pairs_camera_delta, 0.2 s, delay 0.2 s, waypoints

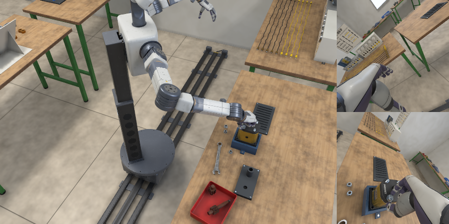R 395 73 1554, 7 66 75, 84 -44 31, 12, tips 15 28 125, 16 65 125, 7 44 68, -10 41 62, -22 39 56. L 289 -708 2243, 3 68 73, -92 -26 29, 96, tips 15 10 123, 21 -103 125, 4 -104 126, -13 -104 122, -29 -103 103. Base. Camera 1372, -3 -69 -73

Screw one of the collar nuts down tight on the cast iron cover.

R: position x=+1 y=-1 z=+0 rotation rx=-0.4 ry=-29.1 rz=-32.3 grip=+1 thumb thumb_x=+0 thumb_y=+0 thumb_z=+0 index index_x=+0 index_y=+1 index_z=+0 middle middle_x=+0 middle_y=+0 middle_z=+3 ring ring_x=+0 ring_y=-1 ring_z=+3 little little_x=+0 little_y=-1 little_z=+3 | L: position x=+0 y=+0 z=+0 rotation rx=+0.0 ry=-0.6 rz=+0.5 thumb thumb_x=+0 thumb_y=+1 thumb_z=+0 index index_x=+1 index_y=+0 index_z=+1 middle middle_x=+0 middle_y=+0 middle_z=+0 ring ring_x=+0 ring_y=+0 ring_z=+0 little little_x=+0 little_y=+0 little_z=+0
